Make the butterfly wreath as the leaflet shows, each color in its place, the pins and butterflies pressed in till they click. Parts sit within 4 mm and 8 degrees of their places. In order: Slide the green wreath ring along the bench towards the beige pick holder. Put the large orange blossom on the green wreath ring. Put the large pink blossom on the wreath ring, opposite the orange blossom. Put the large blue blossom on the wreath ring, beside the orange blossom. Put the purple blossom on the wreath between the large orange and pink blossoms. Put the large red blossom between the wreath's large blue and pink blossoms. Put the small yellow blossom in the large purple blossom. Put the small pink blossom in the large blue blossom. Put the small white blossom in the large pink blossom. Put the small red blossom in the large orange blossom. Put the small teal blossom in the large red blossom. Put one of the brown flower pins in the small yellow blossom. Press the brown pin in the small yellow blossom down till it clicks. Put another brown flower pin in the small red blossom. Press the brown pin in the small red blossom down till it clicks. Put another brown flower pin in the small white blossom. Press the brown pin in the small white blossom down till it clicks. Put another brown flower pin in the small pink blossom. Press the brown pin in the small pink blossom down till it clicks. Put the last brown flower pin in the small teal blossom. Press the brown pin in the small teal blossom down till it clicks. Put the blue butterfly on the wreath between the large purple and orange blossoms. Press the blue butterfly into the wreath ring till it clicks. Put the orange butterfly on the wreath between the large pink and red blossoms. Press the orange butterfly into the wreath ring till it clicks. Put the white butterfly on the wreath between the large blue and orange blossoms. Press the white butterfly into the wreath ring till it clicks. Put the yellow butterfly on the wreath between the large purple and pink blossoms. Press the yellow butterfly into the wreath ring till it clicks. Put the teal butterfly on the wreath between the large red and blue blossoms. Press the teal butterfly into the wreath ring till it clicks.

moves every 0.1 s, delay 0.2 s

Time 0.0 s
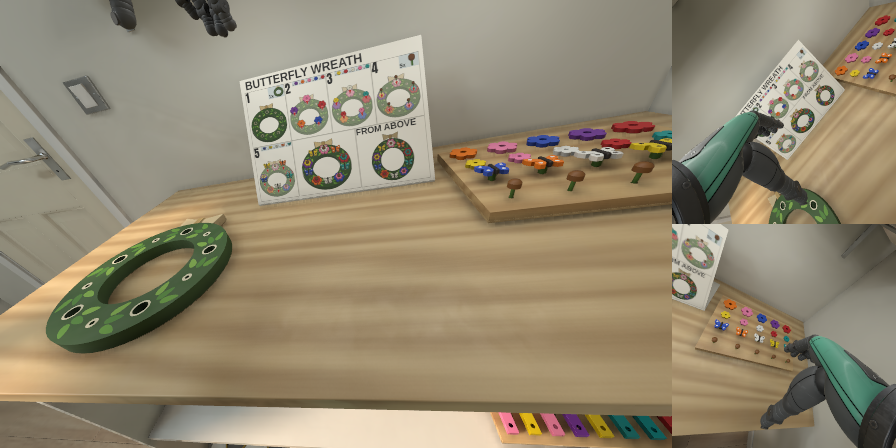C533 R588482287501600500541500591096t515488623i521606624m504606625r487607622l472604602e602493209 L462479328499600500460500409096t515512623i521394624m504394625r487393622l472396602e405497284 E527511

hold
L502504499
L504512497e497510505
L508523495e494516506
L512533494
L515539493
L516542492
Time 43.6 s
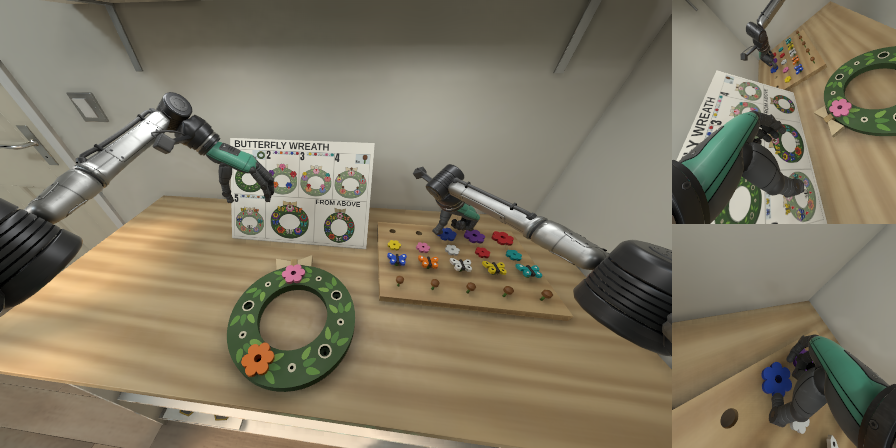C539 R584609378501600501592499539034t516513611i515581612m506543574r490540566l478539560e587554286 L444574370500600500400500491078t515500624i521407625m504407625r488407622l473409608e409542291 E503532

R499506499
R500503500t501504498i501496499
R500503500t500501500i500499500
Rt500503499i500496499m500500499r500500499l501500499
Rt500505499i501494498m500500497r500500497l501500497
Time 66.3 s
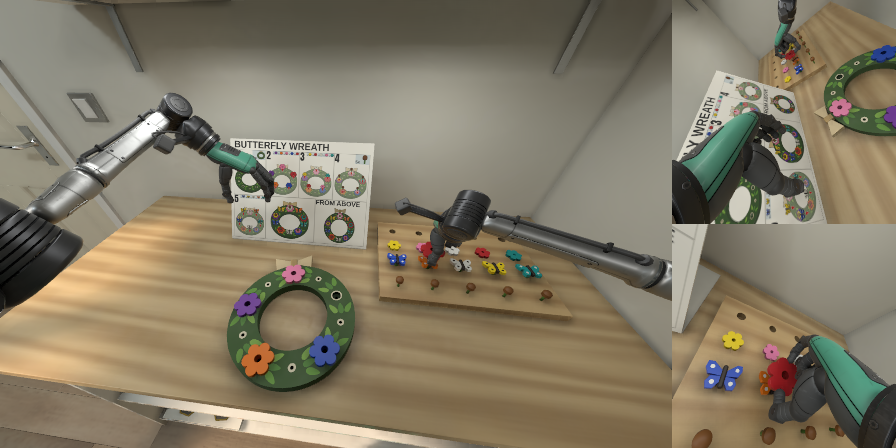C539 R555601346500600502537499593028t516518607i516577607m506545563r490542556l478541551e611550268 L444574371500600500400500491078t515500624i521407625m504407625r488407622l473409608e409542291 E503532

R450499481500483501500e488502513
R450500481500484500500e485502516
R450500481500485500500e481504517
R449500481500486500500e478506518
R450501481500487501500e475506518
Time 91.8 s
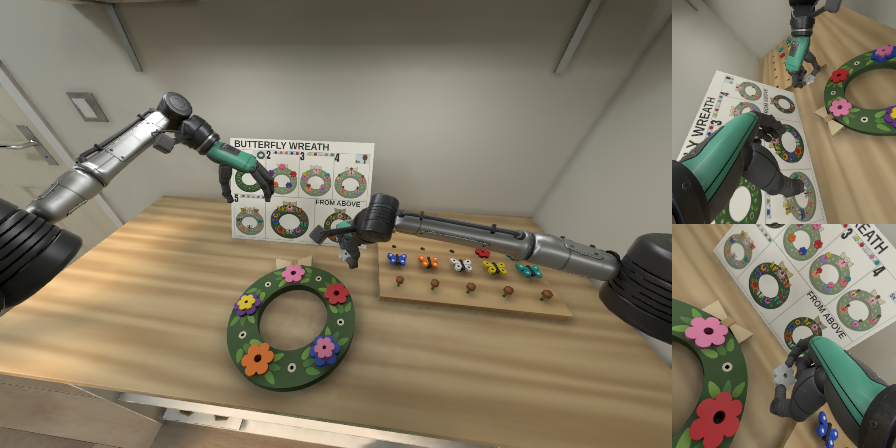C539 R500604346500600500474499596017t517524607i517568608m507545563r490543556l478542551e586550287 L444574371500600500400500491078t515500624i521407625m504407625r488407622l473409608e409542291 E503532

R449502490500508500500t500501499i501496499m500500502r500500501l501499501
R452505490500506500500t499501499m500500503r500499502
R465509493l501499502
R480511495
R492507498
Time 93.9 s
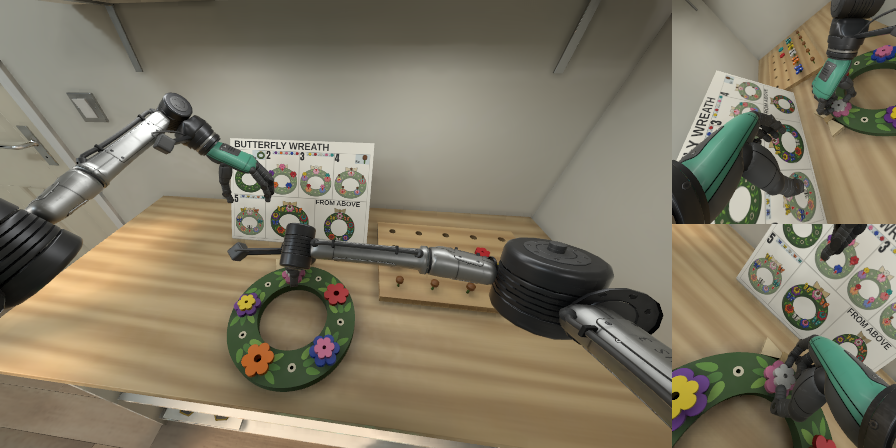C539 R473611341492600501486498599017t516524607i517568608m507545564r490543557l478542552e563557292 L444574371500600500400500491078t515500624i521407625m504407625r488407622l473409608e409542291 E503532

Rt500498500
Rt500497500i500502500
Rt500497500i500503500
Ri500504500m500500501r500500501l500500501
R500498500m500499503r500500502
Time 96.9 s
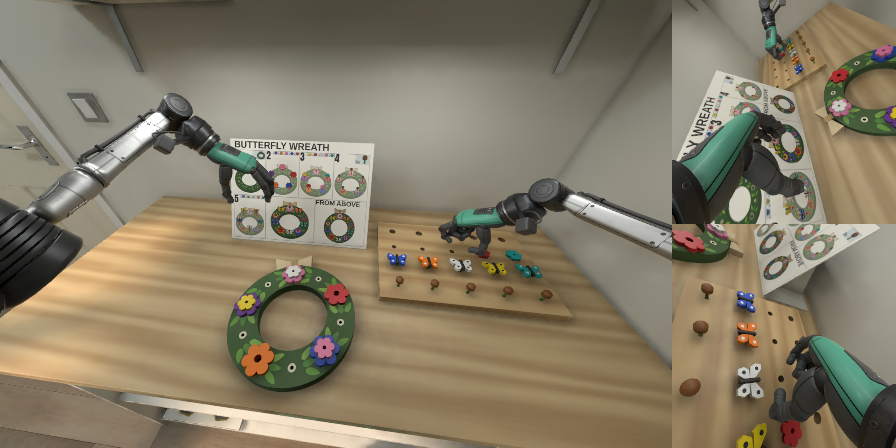C539 R587605357500600500422500563025t516519606i516574607m507543574r490540566l479539559e615548263 L444574371500600500400500491078t515500624i521407625m504407625r488407622l473409608e409542291 E503532

R523511503
R510508501
hold
hold
hold
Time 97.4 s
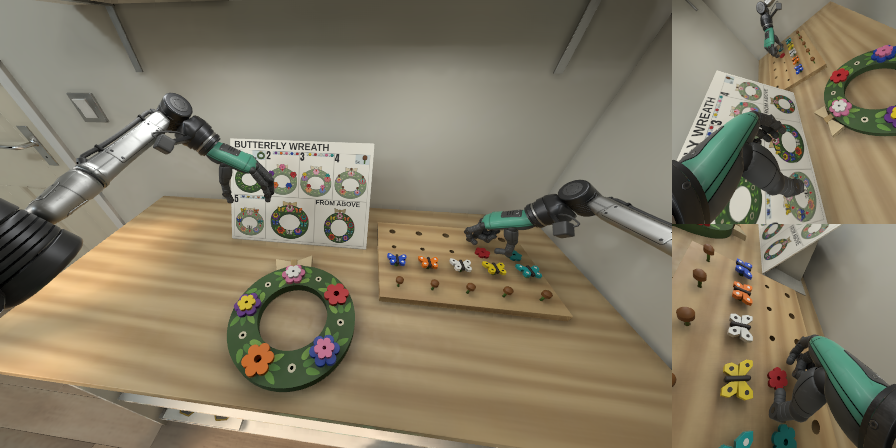C539 R601610359500600499420501560025t516519606i516574607m507543574r490540566l479539559e612549266 L444574371500600500400500491078t515500624i521407625m504407625r488407622l473409608e409542291 E503532

hold
R500508501
R500514501501500500500t500502500i500497500
R500513500t500504500i500495500
R500508500
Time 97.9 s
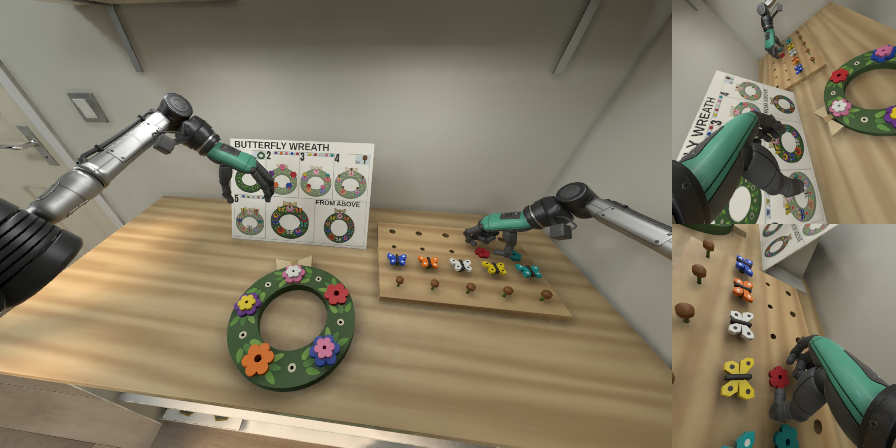C539 R601613360501600500420501560024t516519606i516574607m507543574r490540566l479539559e612551267 L444574371500600500400500491078t515500624i521407625m504407625r488407622l473409608e409542291 E503532

Rt501503500i501495500
Ri501495500
Rt500502500
Rt499500500i500499500
Rt500503499i500498499m500500498r500500498l500500499
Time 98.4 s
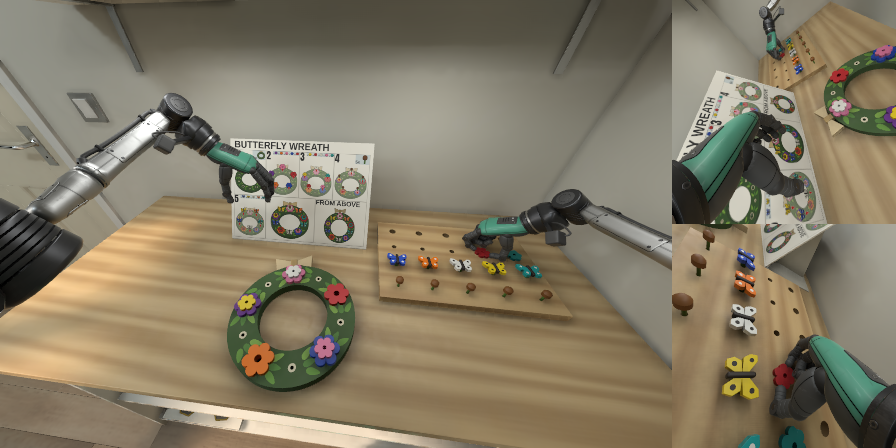C539 R601614360501600500420500560018t517522606i518568608m507543574r490540566l479539559e611551267 L444574371500600500400500491078t515500624i521407625m504407625r488407622l473409608e409542291 E503532

Rt500505498i500496498m500500497r500500497l500500497
Ri501495498m500500497l501500497
Rt500506498i501493498m500500497r500500497
Rm500500497r500500497l501501498
Rm500500497l500500498
R500500500m500500497r500500497l500500498
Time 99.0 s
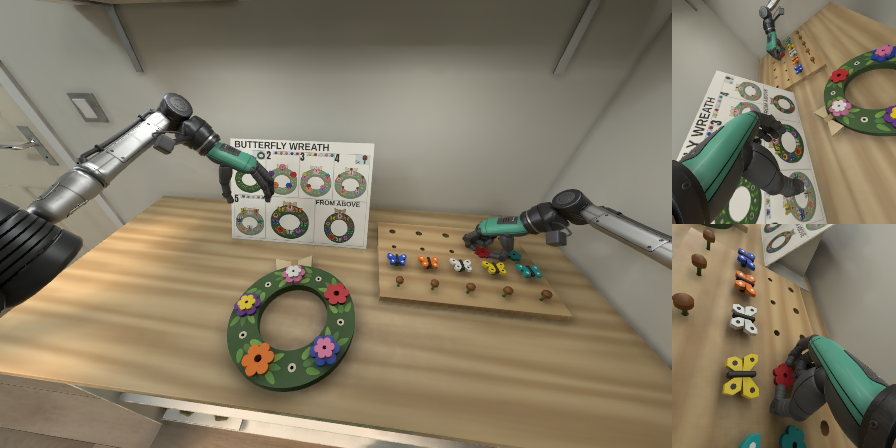C539 R601614360501600500420500560017t517524606i517569607m507544571r490540563l479539556e611551267 L444574371500600500400500491078t515500624i521407625m504407625r488407622l473409608e409542291 E503532

R500494500m500500497r500500497l500500498
R499487499
R494478497m500500497r500501497l500501498
R487473494500499500500
R474476487500498500500
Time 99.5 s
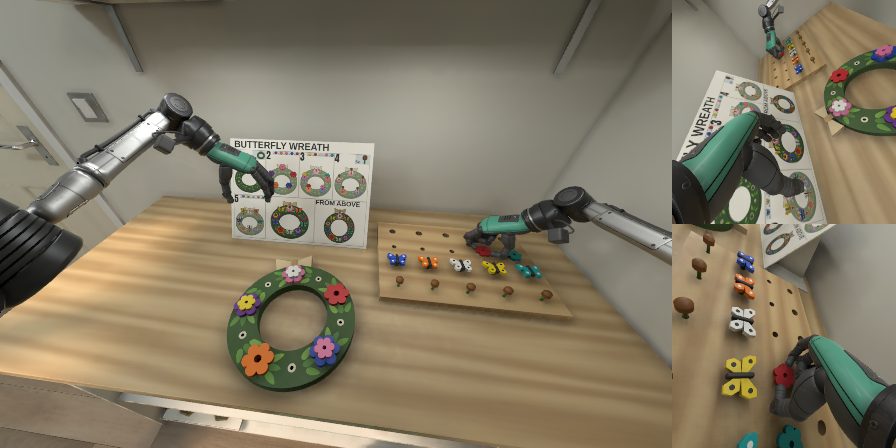C539 R601611359501600500420500560017t517524606i517569608m507544566r490540559l479540553e613549265 L444574371500600500400500491078t515500624i521407625m504407625r488407622l473409608e409542291 E503532

R461484481m500501498r499501499l500501499e514490482
R454492478500498500500e512492483
R453497477499498500500e508495487
R453499476499497501500i501492497r500501499
R453499476500497501500
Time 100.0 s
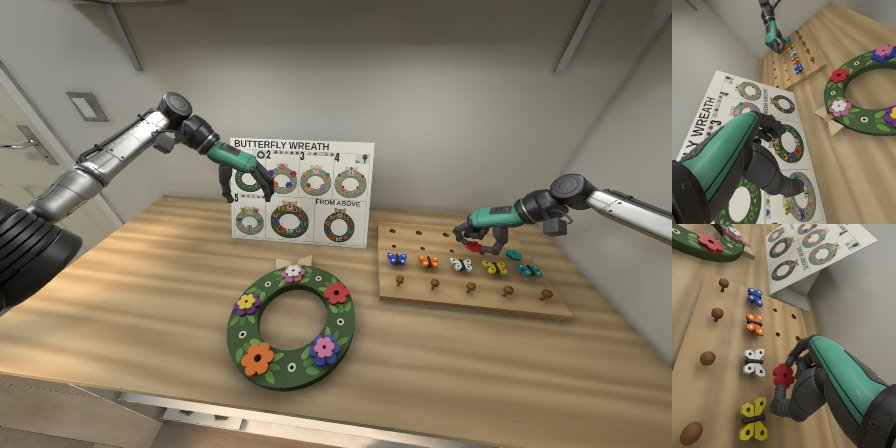C539 R585602352501600501419501558017t517524606i517569608m507544563r490542557l478541552e618545258 L444574370500600500400500491078t515500624i521407625m504407625r488407622l473409608e409542291 E503532

R453500477500497501500
R453500477500497500500
R453500477499497500500
R453499477499497501500
R453500477500497501500e495499509
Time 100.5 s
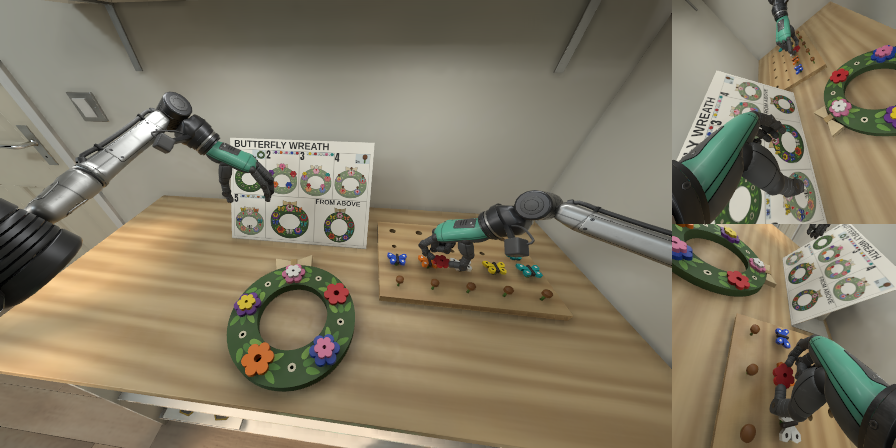C539 R557602338501600500416501554017t517524607i517569608m507545563r490542556l478541551e620545256 L444574370500600500400500491078t515500624i521407625m504407625r488407622l473409608e409542291 E503532

R453500477500496500500
R453499477500496500500
R453499477500497501500
R453499477500497501500
R453500477500497500500
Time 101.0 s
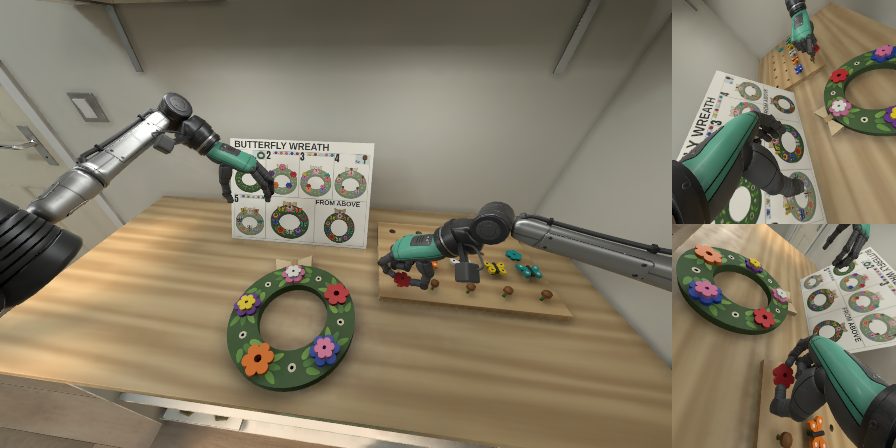C539 R531602325501600500412501548017t517524607i517569608m507545563r490542556l478541551e616546262 L444574371500600500400500491078t515500624i521407625m504407625r488407622l473409608e409542291 E503532

R453500477500497500500e482503523
R453499477500497501500
R453499477500497501500
R454500477500497500500
R454500476500497500500
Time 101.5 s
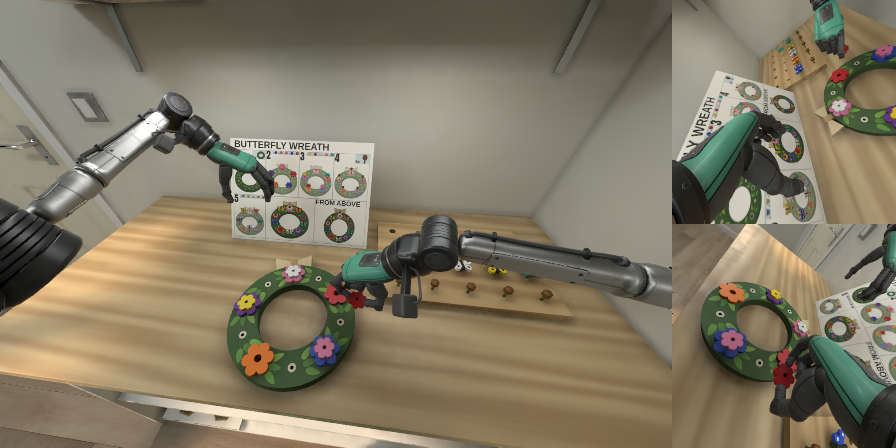C539 R508602314500600500410500543017t517524607i517569608m507545563r490542556l478541551e607548272 L444574370499600500400500491078t515500624i521407625m504407625r488407622l473409608e409542291 E503532

R453499476
R453499477500498500500e461505523
R453500477500498500500e459504521
R454504478
R458509479
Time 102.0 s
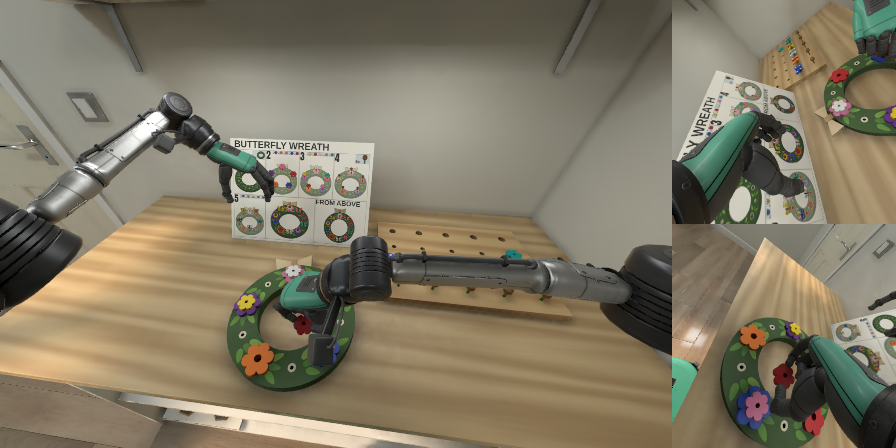C539 R480602300501600500408501539017t517524607i517569608m507545563r490542556l478541551e584553287 L444574371499600500400500491078t515500624i521407625m504407625r488407622l473409608e409542291 E503532

R471513485
R484515492
R495510497
R499504499
hold
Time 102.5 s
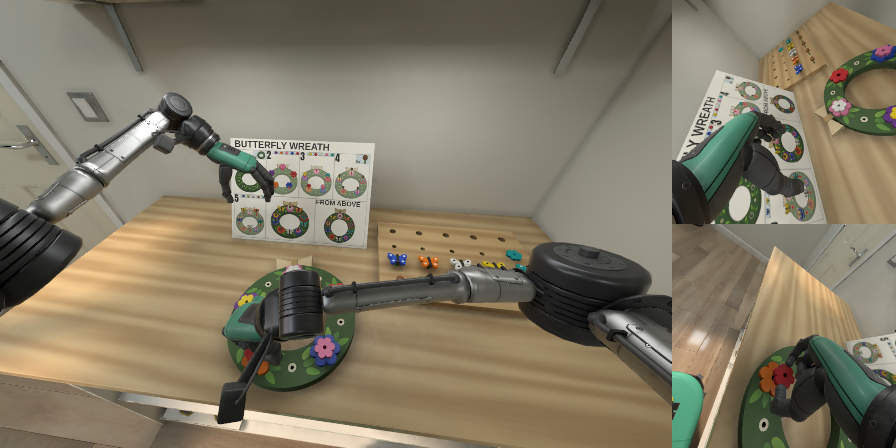C539 R463608292501600500408501538017t517524607i517569608m507545563r490542556l478541551e571559290 L444574371500600500400500491078t515500624i521407625m504407625r488407622l473409608e409542291 E503532

Rt499505498
hold
hold
R501501500500499502500
R502503500501499503500
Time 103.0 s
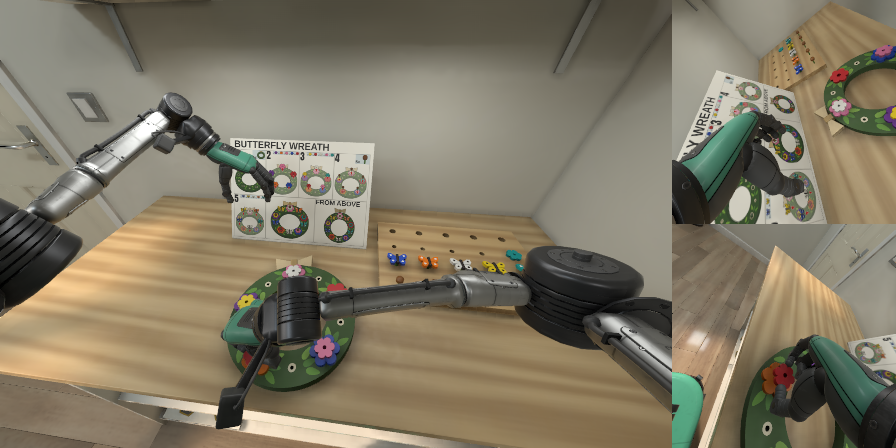C539 R463609292500600500408500538017t517524607i517569608m507545563r490542556l478541551e571559290 L444574371500600500400500491078t515500624i521407625m504407625r488407622l473409608e409542291 E503532

R502505500
R500506500
R500506500
R500505500t499504499i501494498
Rt500501499i501498499
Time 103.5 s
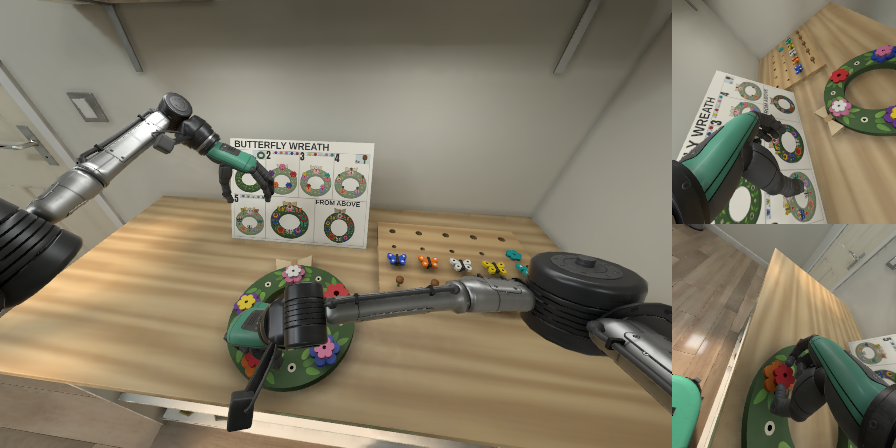C539 R463611292498600501407498537017t517524607i517569608m507545563r490542556l478541551e572561289 L444574371500600500400500491078t515500624i521407625m504407625r488407622l473409608e409542291 E503532

Rt500499500i500501500
Rt500498500
Rt500497500i500502500
Rt500497500i500503500
Rt500499500m500499503r500499502l500499502
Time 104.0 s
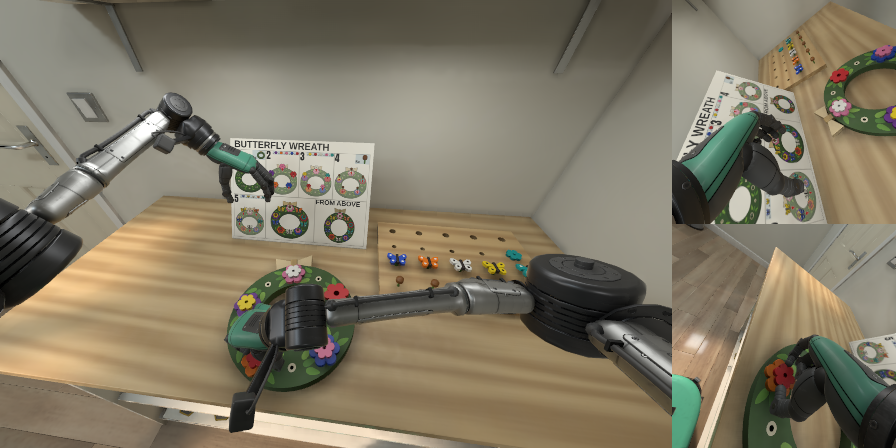C539 R464612292498600501407498537020t517522607i517570608m507545563r490542556l478541551e572561289 L444574371500600500400500491078t515500624i521407625m504407625r488407622l473409608e409542291 E503532

R500498500m500499507r500499504l501497503
R500493500m500498507r500497505l500498505
R502488500t499498500i499502500m500500506r500499506
R511482504500502500500m500500505l500500502
R523479509500505501500r500501503l501500502e522486498
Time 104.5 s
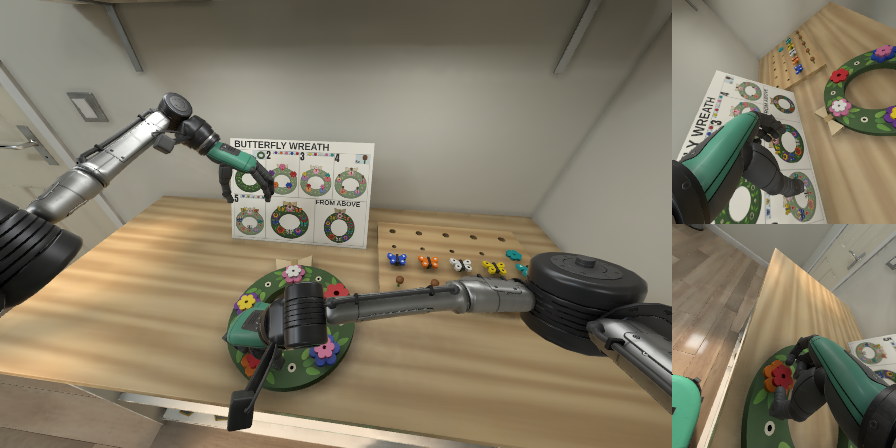C539 R464609292498600501407498537022t517521607i517573608m507543570r490540561l478539556e573560289 L444574371500600500400500491078t515500624i521407625m504407625r488407622l473409608e409542291 E503532

R537484515500510500500r500500502
R547492519500515500500r500500502l501500502
R549497520500517500500l500500502
R548500519499518499500r500500501
R545500518499519499500e532494479
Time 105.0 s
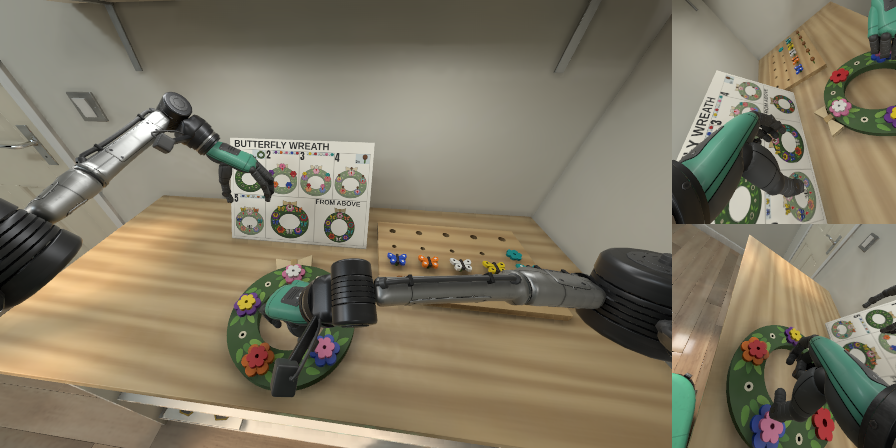C539 R484602300497600502417496556024t516519607i516574608m507543574r490540565l479539559e591555283 L444574370500600500400500491078t515500624i521407625m504407625r488407622l473409608e409542291 E503532

R542500517500519499500e528493480
R540500515500519499500
R539501515500519499500
R537500515500519499500
R536500515500519499500
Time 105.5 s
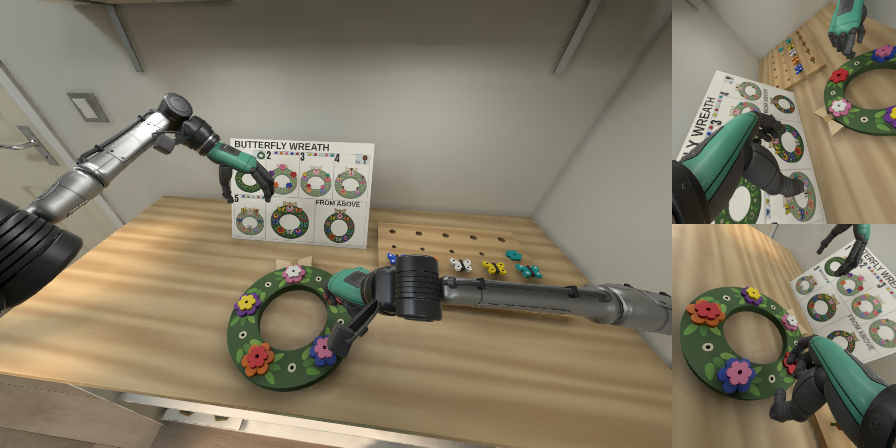C539 R507603310498600502443497582024t516519607i516574608m507543574r490540566l478539559e606553272 L444574371500600500400500491078t515500624i521407625m504407625r488407622l473409608e409542291 E503532

R535500514500519499500
R534500514500519500500
R534500513500519500500e511493488
R534500513499519499500
R533499514499518499500
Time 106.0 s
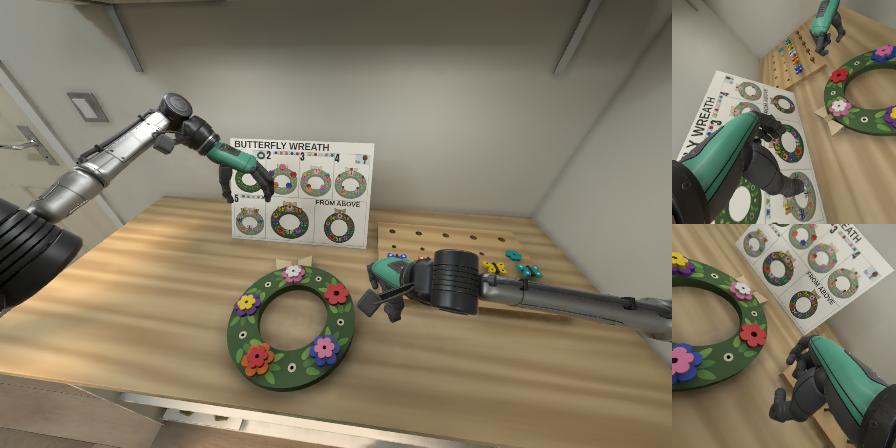C539 R526603318498600502476498597024t516519607i516574608m507543574r490540566l478539559e614551263 L444574371500600500400500491078t515500624i521407625m504407625r488407622l473409608e409542291 E503532

R533499513500518500500
R533500513500519500500
R533500513500519499500
R533500513500519499500
R533500514500519499500
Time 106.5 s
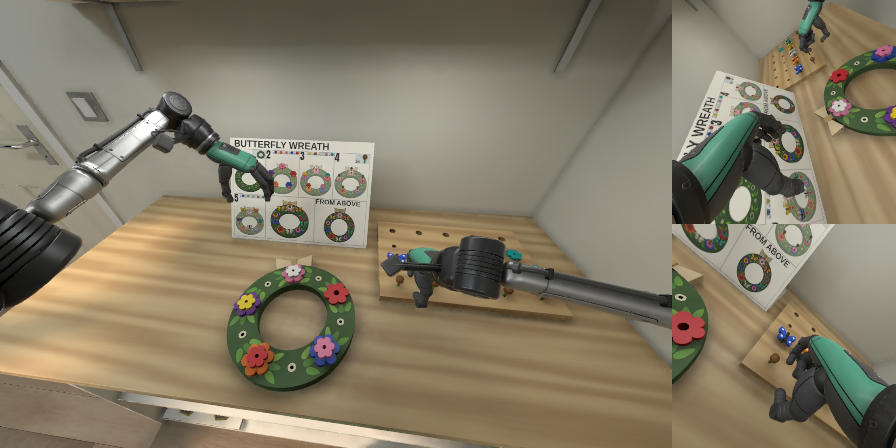C539 R544602325499600502511498599024t516519607i516574608m507543574r490540566l478539559e618549258 L444574370500600500400500491078t515500624i521407625m504407625r488407622l473409608e409542291 E503532

R534500514500519500500
R534500513500519500500e502495497
R535500514500519499500
R536499514500519499500
R536500514500519500500
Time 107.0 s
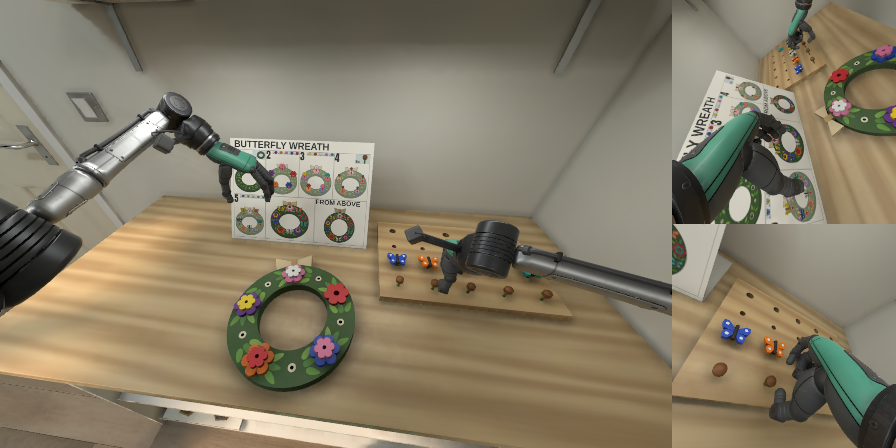C539 R563603333500600502545498589024t516519607i516574608m507543574r490540566l478539559e619548256 L444574371500600500400500491078t515500624i521407625m504407625r488407622l473409608e409542291 E503532

R537500515500519500500
R539500516500518500500
R541500516500518499500
R544499518500519499500
R546500519500519500500e497497507
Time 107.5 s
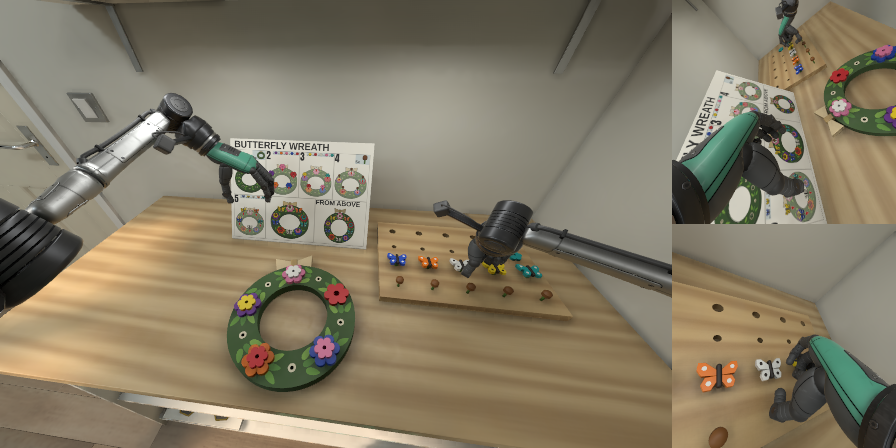C539 R585603341500600502574499568024t516519607i516574608m507543574r490540566l478539559e619548256 L444574371500600500400500491078t515500624i521407625m504407625r488407622l473409608e409542291 E503532

R549500520500518500500
R550500520500516500500
R550503520500512500500
R547508519501507499500
R534514513501503499500
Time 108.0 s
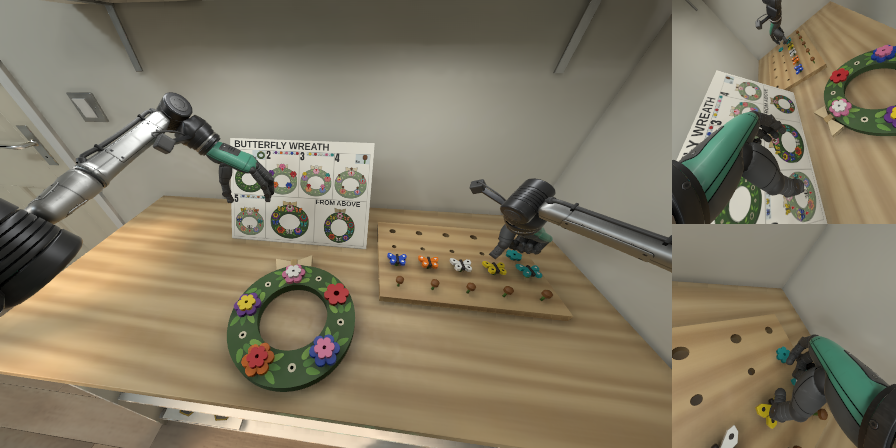C539 R611603352499600500591500542024t516519607i516574608m507543574r490540566l478539559e617548260 L444574370500600500400500491078t515500624i521407625m504407625r488407622l473409608e409542291 E503532

R519516507
R507511503
hold
R500500500
hold
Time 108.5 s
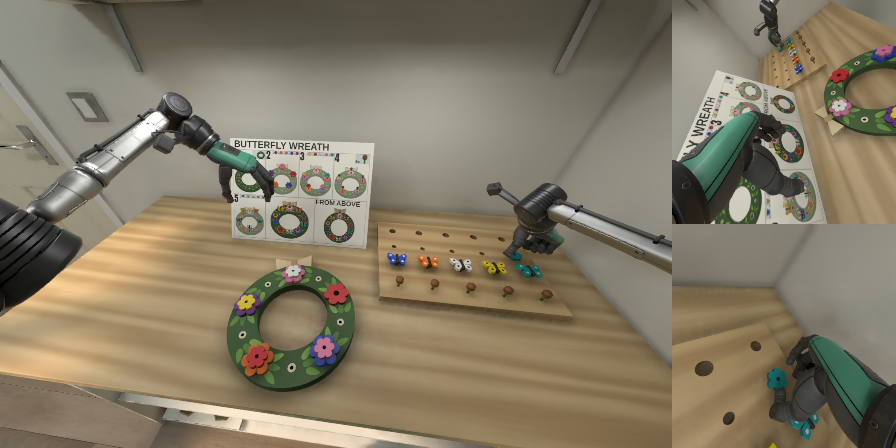C539 R621609356500600501592499539024t516519607i516574608m507543574r490540566l478539559e615550262 L444574370500600500400500491078t515500624i521407625m504407625r488407622l473409608e409542291 E503532

hold
hold
R500508499
R500515499t501502500i501497500
R500514499t501505500i501495500
R500507500t501504500i501495500
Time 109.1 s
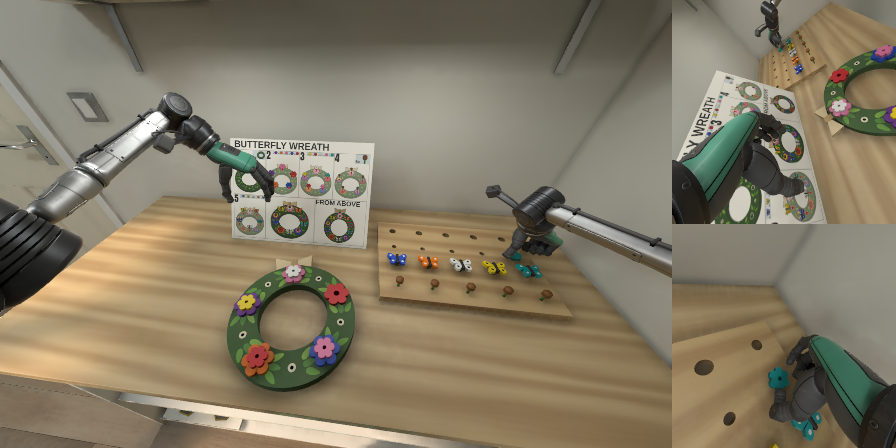C539 R622612356500600501592499539024t516519607i516574608m507543574r490540566l478539559e615551262 L444574371500600500400500491078t515500624i521407625m504407625r488407622l473409608e409542291 E503532

R500503500i500495500
Rt499497500i500495500e500498501
Ri500495500
R500501499500500500500t500501500i500499500
Rt501505499i500499499m500500499r500500499l501500499
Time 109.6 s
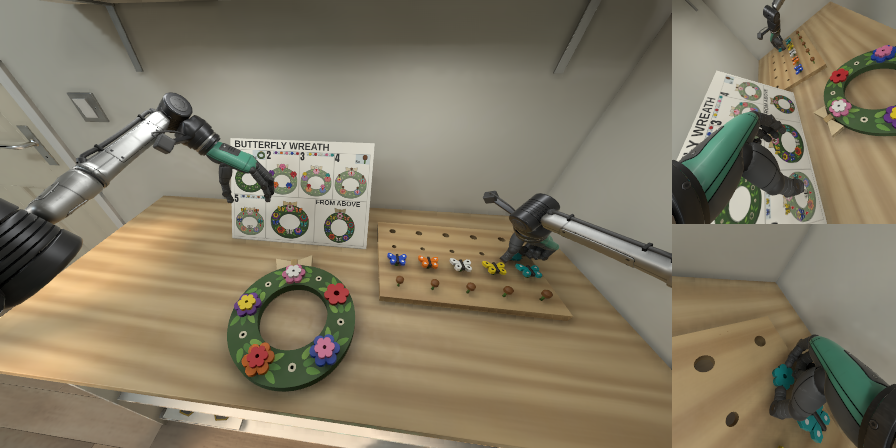C539 R622614356501600502592499539019t516520607i517566608m507543574r490540566l478539559e615551262 L444574371500600500400500491078t515500624i521407625m504407625r488407622l473409608e409542291 E503532

Rt501508498i500497498m500500497r500500497l501500497
R500501500i501495498
Rt500506498i501493498m500500497r500500497
Rm500500497r500500497l501501497
Rm500500497
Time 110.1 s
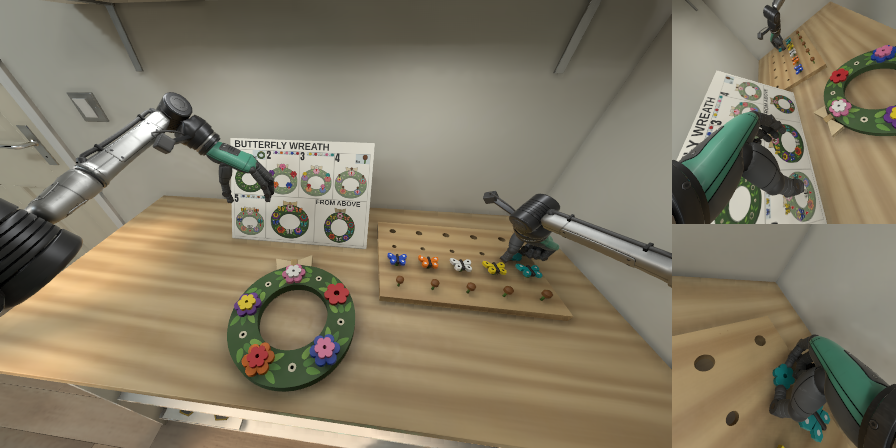C539 R622614356501600502592499539017t517523607i517568607m507543571r490540563l479539557e615551262 L444574371500600500400500491078t515500624i521407625m504407625r488407622l473409608e409542291 E503532

R500500500m500500497r500500497
R500495500m500500497r500500497l500500498
R499488500
R495478499500498500500m500500497r500501497l500500498
R487472496500496500500
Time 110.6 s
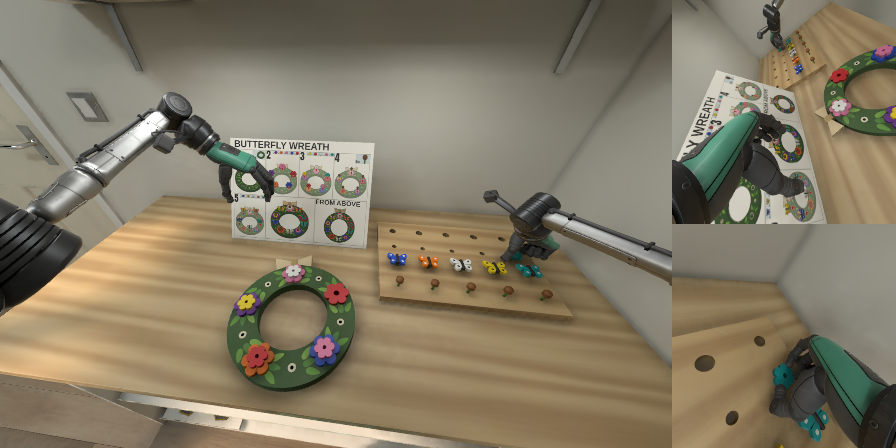C539 R621612356501600502592499540017t518524607i517568608m507543566r490540559l479540553e615550262 L444574370500600500400500491078t515500624i521407625m504407625r488407622l473409608e409542291 E503532

R472476493500493500500
R458483490500489500500m500501499r499501499l500501499
R452491488500487500500e503495497
R450497487499485500500
R449500488499484500500t499505498m500501499r500502499l500501500
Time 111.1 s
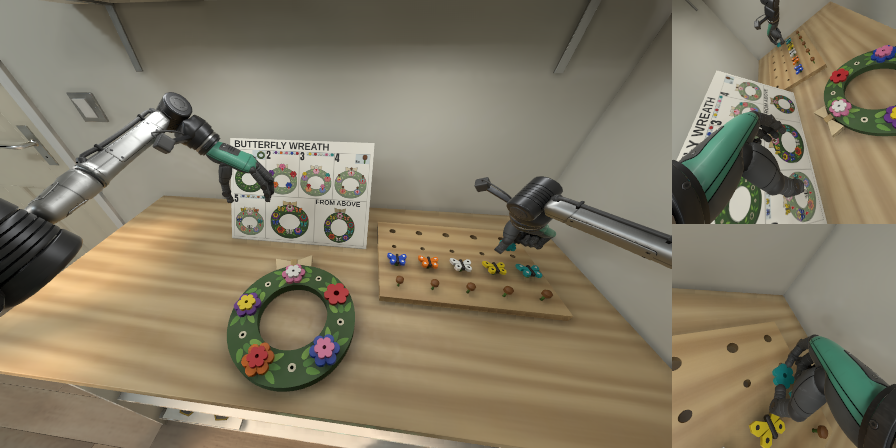C539 R604601352501600502585498553017t518524607i517568608m507544563r490541557l479541551e618547259 L444574370500600500400500491078t515500624i521407625m504407625r488407622l473409608e409542291 E503532

R450500488500483501500
R451499488500482501500
R453500488499482500500
R454500489499482500500e496500506
R455500489500482501500e496500506
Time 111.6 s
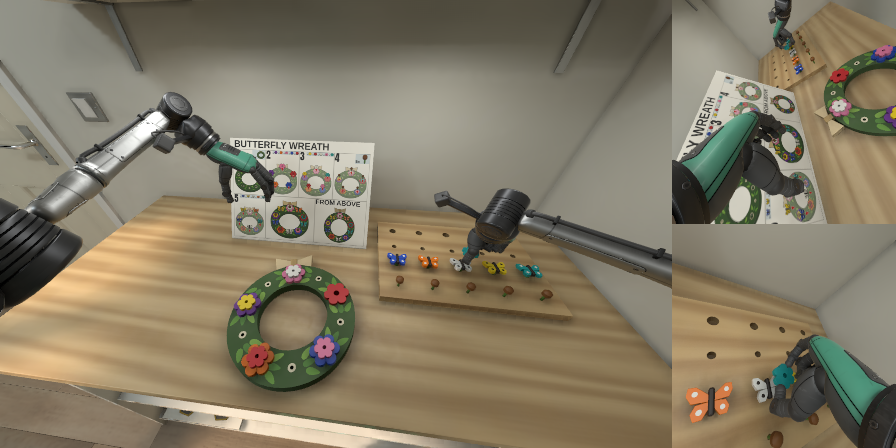C539 R577601345501600502563498578018t517524607i517568608m507545563r490543556l478542551e617549260 L444574370500600500400500491078t515500624i521407625m504407625r488407622l473409608e409542291 E503532

R455499489500483501500e496501507
R455501488499483501500
R455499489500482500500
R454500489500482500500
R453500488500482500500
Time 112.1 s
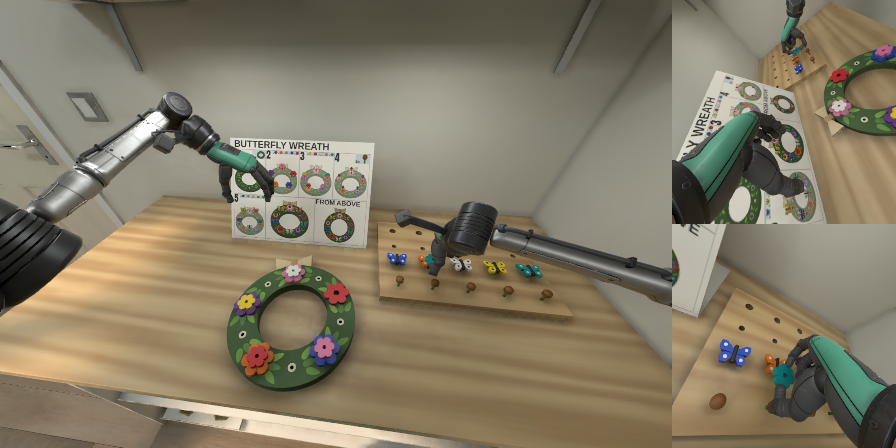C539 R553601339500600501534499594018t517524607i517568608m507545563r490543556l478542551e614550264 L444574370500600500400500491078t515500624i521407625m504407625r488407622l473409608e409542291 E503532

R451500488499482501500e485503517
R450500488499483501500e483502519
R450499488500485501500e480504520
R450499487500486500500e477506520
R450500487500487500500i502492496e473507521
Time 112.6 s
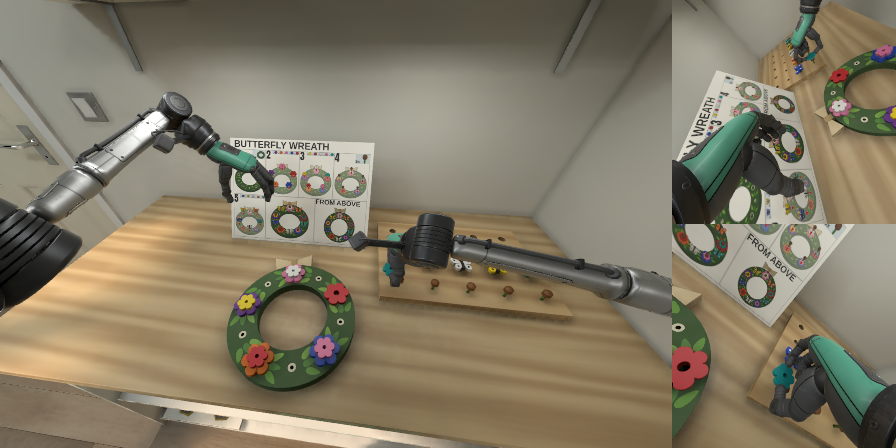C539 R529602333500600500505500600018t517524607i517568608m507545563r490543556l478542551e607551272 L444574370499600500400500491078t515500624i521407625m504407625r488407622l473409608e409542291 E503532

R451505488500490500500e470508521
R454509489500494501500e469510518
R468513492500497501500e476510511
R483515495t498504498i501493497e486509505
R494510498t498503498e494505501
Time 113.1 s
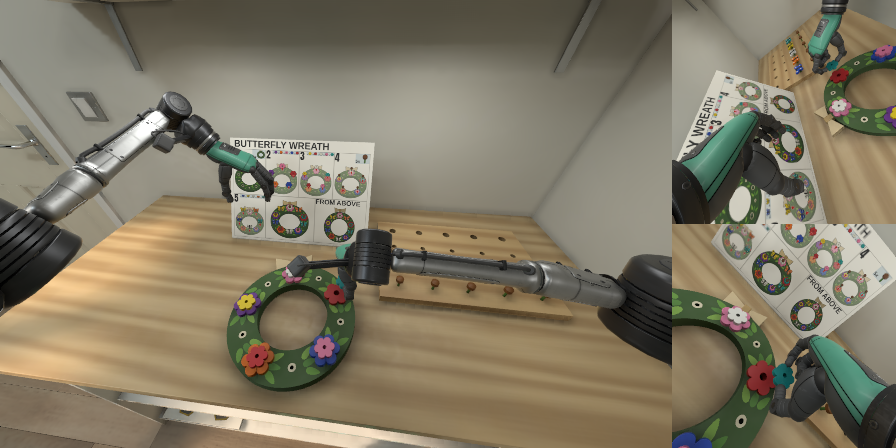C539 R502605326500600500486500599018t518524607i518568608m507545563r490543556l478542551e590557284 L444574370500600500400500491078t515500624i521407625m504407625r488407622l473409608e409542291 E503532

R499503499t498501499i500495498m500500501r500500501
Rm500499502r500499502l500499501
Rm500499503l501499502
Rr500499502
hold
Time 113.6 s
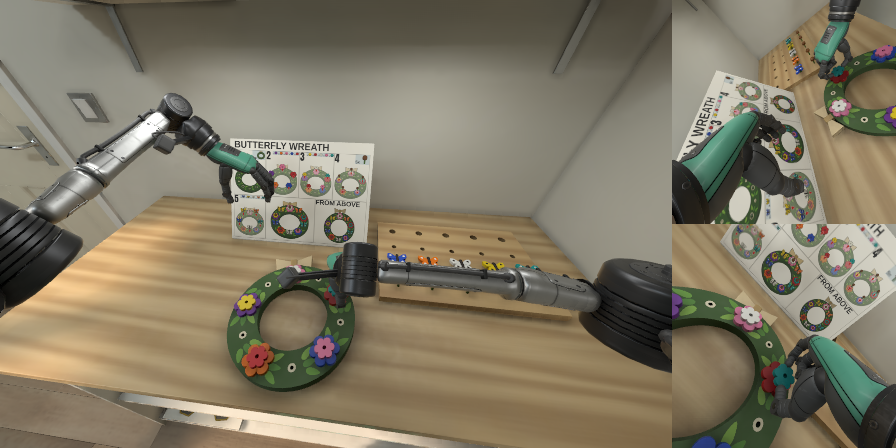C539 R500608326500600500486500599018t516523607i517568608m507544564r490542557l478541552e588558284 L444574371500600500400500491078t515500624i521407625m504407625r488407622l473409608e409542291 E503532

hold
R500501501501502501500
R500504501502503503500
R500506500502502502500
R500506500
R499506499
